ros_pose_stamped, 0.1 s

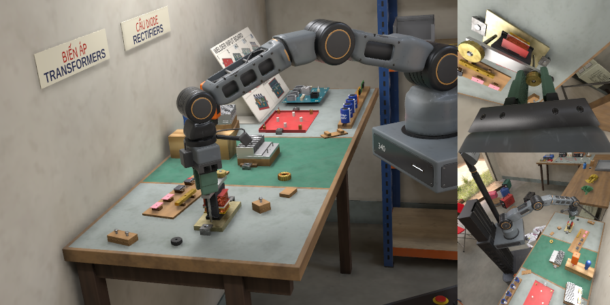R 680 64 103, 0 0 -100, -9 100 0, 26. Base. Camera 947 1361 644, -23 -91 -33, -95 28 -10
pose: {position: {x: 0.6796, y: 0.0638, z: 0.1033}, orientation: {x: 0.046, y: -0.999, z: 0.002, w: 0.002}}
gripper: {position: 0.0256}
base: {forward: 0.0000, left: 0.0000, turn_left: 0.000}

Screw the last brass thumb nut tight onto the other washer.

pose: {position: {x: 0.6800, y: 0.0648, z: 0.1042}, orientation: {x: -0.205, y: -0.979, z: 0.003, w: -0.001}}
gripper: {position: 0.0158}
